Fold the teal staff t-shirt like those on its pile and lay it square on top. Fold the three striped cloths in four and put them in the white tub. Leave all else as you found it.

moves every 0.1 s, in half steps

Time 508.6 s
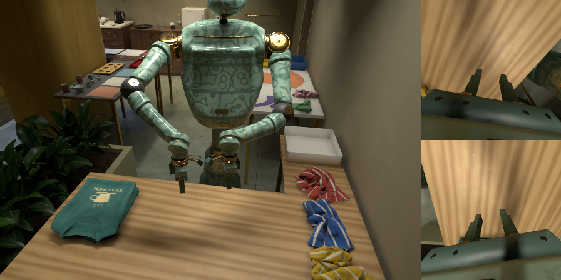C531 R471700483500600500513500401040e423604520 L520700489500600500487500599040e578635529

B500520508
B500513505
B500506502
hold
hold
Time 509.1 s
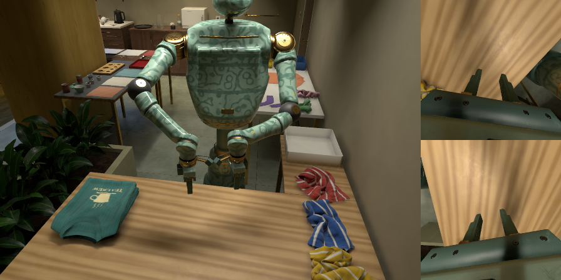C531 R477700482500600500514500401040e430604518 L526701489500600500486500599040e585635530

hold
hold
R506484503500504500500 L535484493500502500500
R510470506500508500500 L567470485500504500500
R513464507500510500500 L581464482500504500500
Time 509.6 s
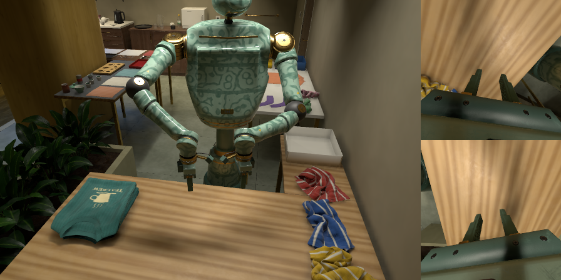C531 R478696483500600500510500401040e429602518 L535697487500600499488501599040e591634530

R514466509500510500500 L581466482500504500500
R511464508500510500500 L578466481500504500500
R509466509500510500500 L578466481502504499500
R511466508500510500500 L576464482502504499500
R513466507500510500500 L578464481500504500500
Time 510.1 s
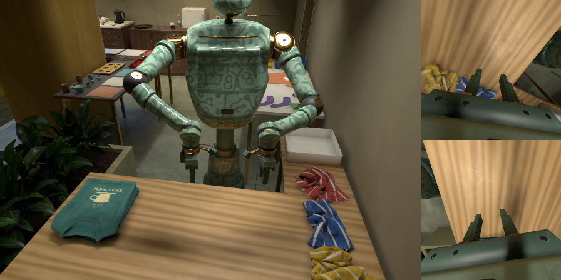C531 R482687485500600499501499400040e428597517 L556687482500600500491500600040e608628530

R513464507500510500500 L578464481500504500500
R512464510502510499500 L578466481500504500500
R511464508503510501500 L578466481502504499500
R511466508501510502500 L579466483502504499500
R513466507500510500500 L578464481500504500500
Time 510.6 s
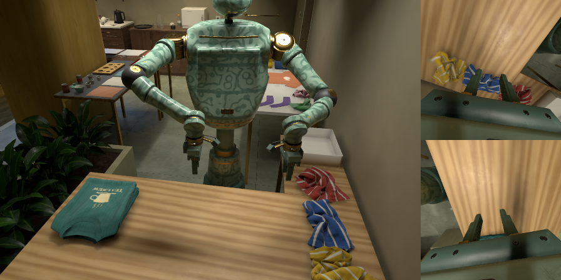C531 R485678487500600500491500400040e427591516 L577678476500600500495500600040e622621533

R513466507500510500500 L578464481500504500500
R511464508500510500500 L578466481500504500500
R511464508500510500500 L579466483500504500500
R511466508 L576464482
R511468508 L573468484
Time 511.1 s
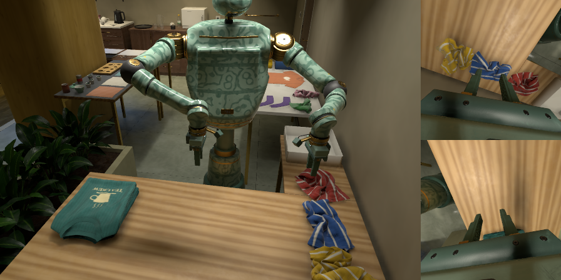C531 R488668488500600500484499401040e427585515 L598668471499600500498500600040e631613535

R507480505 L546480489
L516492496
hold
hold
hold
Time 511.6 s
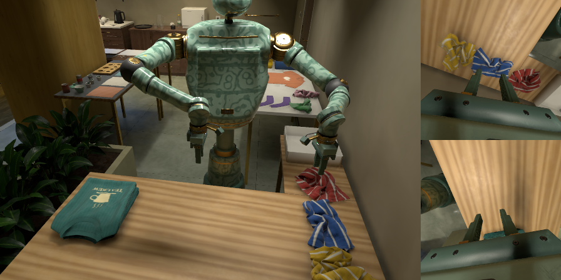C531 R489667489500600500484500401040e428583515 L602667470499600500498500600040e633611536

hold
R499498503 L499498503
R499498503 L497498504
hold
hold
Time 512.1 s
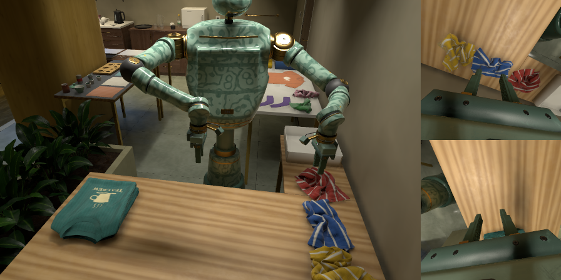C531 R489667489500600500484500401040e427583515 L602667470499600500498500600040e633611536

hold
L501500502
R501504502 L501504502
R501514502e500516500 L500514500e499516498
R498526501e497532499 L498526501e501526497
R498538501e496544500 L498536501e503534496
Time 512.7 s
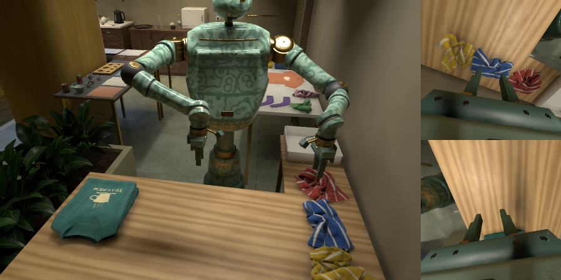C531 R489671489500600500484500401040e427587515 L602671470499600500498500600040e633614536

R500544500e497550499 L500544500e504538498
R500554500e499558498 L501554502e501544497
R500550500e497554499 L501550502e501542497
R501544502e497550499 L501544502e501540497
R501536502e497542499 L500536500e503536496
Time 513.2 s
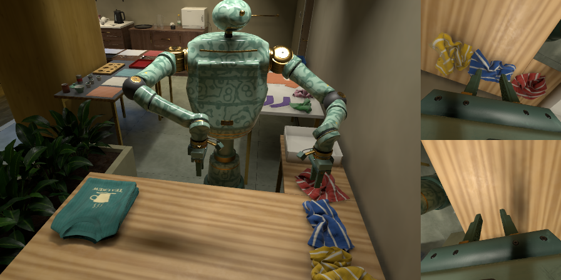C531 R489684489500600500484500401040e427601514 L602684470499600500498500600040e634625536

R498540501e497542499 L500538500e503538496
R500542500e496544497 L500542500e503540496
R500542500e498548496 L500544500e503542496
R500542500e496548497 L501542502e503542496
R498542501e496546497 L501540502e503540496
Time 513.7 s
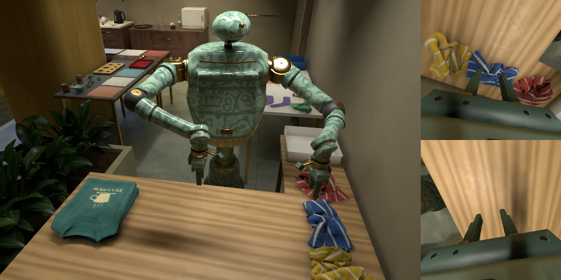C531 R489696489500600500484500401040e426613514 L602696470499600500498500600040e635636535

R499538503e496542497 L498538501e503538496
R501538502e498542496 L498538501e503538496
R500538500e498542496 L501538502502500499500e503538496
R500542500e498546496 L501542502e503538496
R500538500e497542495 L500538500e505536497
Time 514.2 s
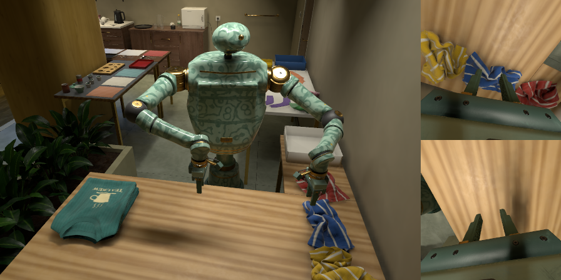C531 R489707489500600500484500401040e426625513 L602707470500600501498499600040e635647534

R498540501e497544495 L500540500e505538497
R498540501e495546496 L500540500e506540499
R501536502e497544495 L498536501e508536498
R501528502e494538494 L498528501e510534497
R500518500e495528496 L501518502e508524498
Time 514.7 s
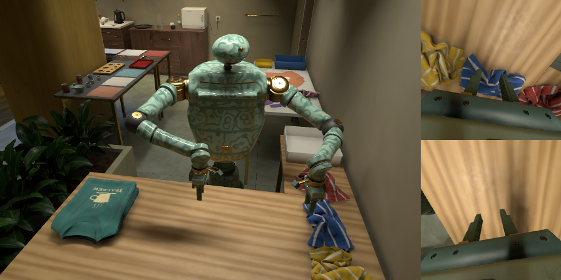C531 R489716489500600500484500401040e424637511 L602716470500600501498499600040e637657533

hold
hold
hold
hold
hold
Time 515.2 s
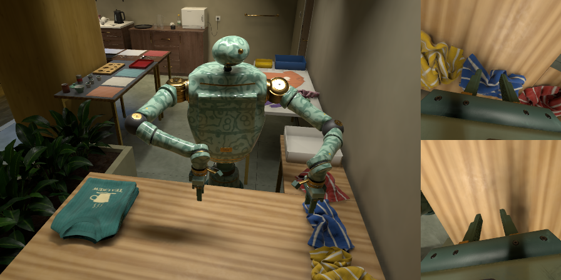C531 R489716489500600500484500401040e424638511 L602716470500600501498499600040e638658533

L505502488498516501500
L510502476498530501500
L513504473500536500500
L511506474499536498500
L510508476499536498500
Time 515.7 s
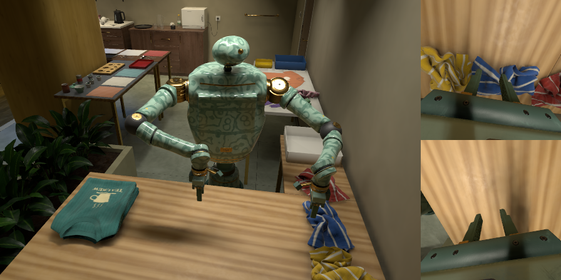C531 R489716489500600500484500401040e424638511 L605718464500600500526500596040e635659531

L511510478500536500500
L510512481500536500500
L510514481498534501500
L508518482497536499500
L507520483499536498497
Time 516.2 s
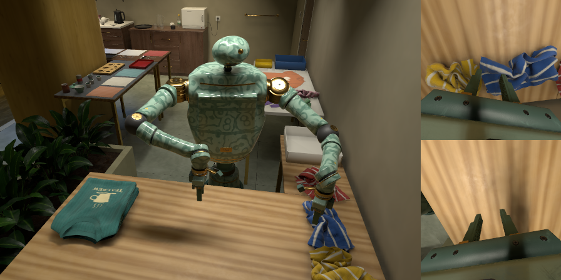C531 R489716489500600500484500401040e424638511 L607722459500600500557500582040e631661528

L506522486500536500500
L507522487500534500500
R501500502 L505526488500534500500
L506528490498536501500
L504530491497536499500
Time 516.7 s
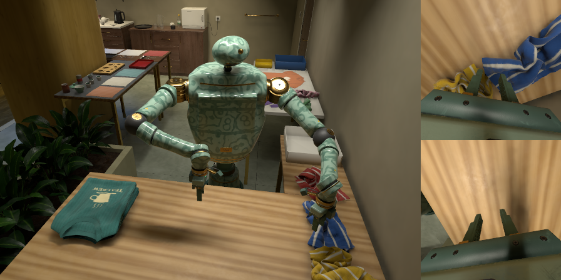C531 R489717489500600500484500401040e424638511 L609729455500600500581500559037e626664525

L503532494499534498500
L502536495500536500500
L503538496500536500500
L503540496500536500500
L502542499497534499500
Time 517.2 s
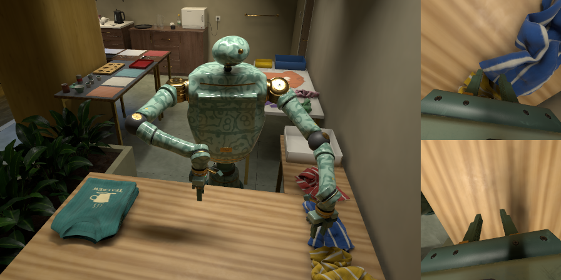C531 R489717489500600500484500401040e424638511 L610740454500600500596500529037e621667523

L500544500497520499500
L501546502
L498542501
L500534500500500500500
L500524500
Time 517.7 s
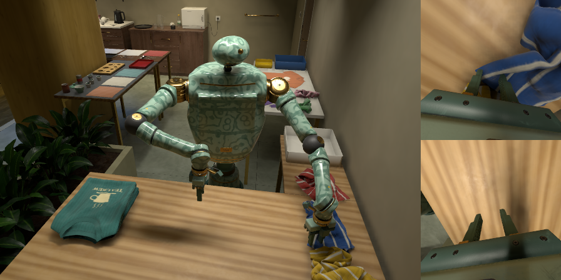C531 R489717489500600500484500401040e424638511 L610751454500600500597500523037e615671522

L500516500500500500497
L498508501500500500496
L499508503500500500509
hold
L501510502
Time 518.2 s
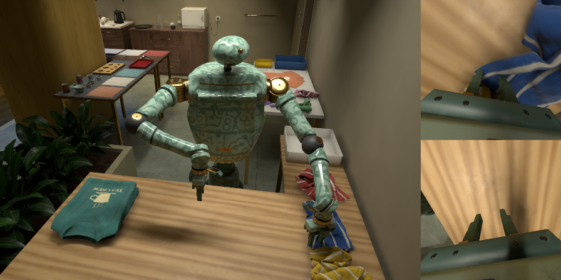C531 R489717489500600500484500401040e424638511 L610751453500600499597500523036e614671522

hold
hold
hold
L504506503500500500490
L506506503500500500490
L509506504502498499495
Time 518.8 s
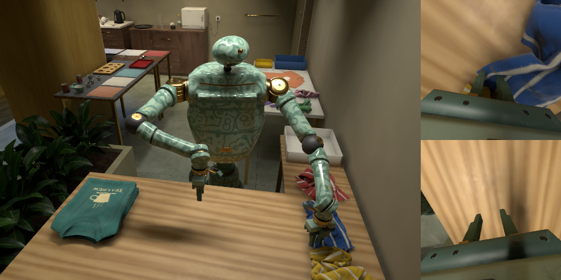C531 R489717489500600500484500401040e424638511 L610751453500600499597501523026e614671522

L510504506502498499490
L509504504500500500500
L512506505500500500492
L512506505500500500492
L513506507502500499495
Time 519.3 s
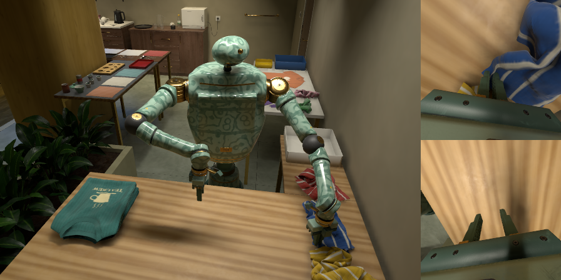C531 R489717489500600500484500401040e424638511 L612751454499600499597501523008e615671522

L510506506
hold
hold
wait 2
R479498502499500494500 L504472507499494498500
R458498507498500488500 L502440508499490498500
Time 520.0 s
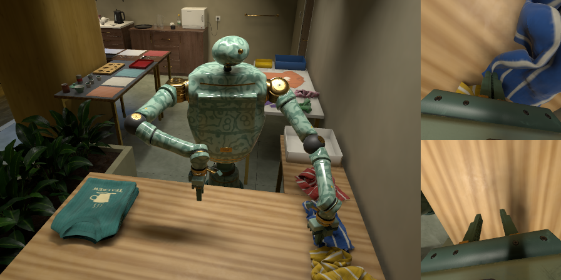C531 R487717489501600500484500401040e422638513 L613749454500600499597500525002e618671524

R448496509498500483500 L498420508500490500500
R451496510498500483500 L496420509503490501500
R454496507499500485500 L497422506503488501500
R455496506499500485500 L495426507501488502500
R456494507496500484500 L490426510494486506500e541470517
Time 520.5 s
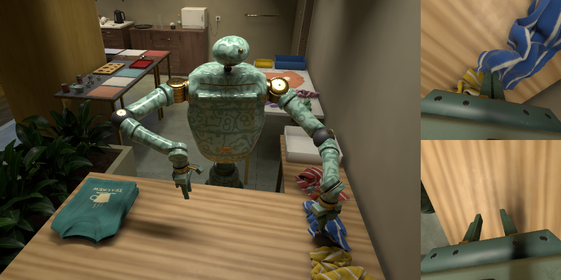C531 R474716491516599498484500401040e405640526 L612729456500600499594500534002e628665527

R457492509496500484500 L485426510487484509500
R459492508499500485500 L479426511485482510500
R460494506499500485500 L474430514485480510500
R462494505499500485500 L469430514485480510500
R463492506498500483500 L463432515485482510500
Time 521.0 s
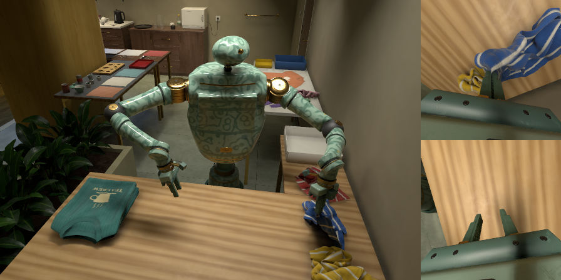C531 R463714493531595495484500401040e394640540 L606709459493599485586514549002e639658535

R467492506496500484500 L460432514485482510500
R469492505497500486503 L458432515483482511500
R472492506499500485500 L457434516483482511500
R473490505498500483500 L456436515485482510500
R473490505498500483500 L454434511485482510500
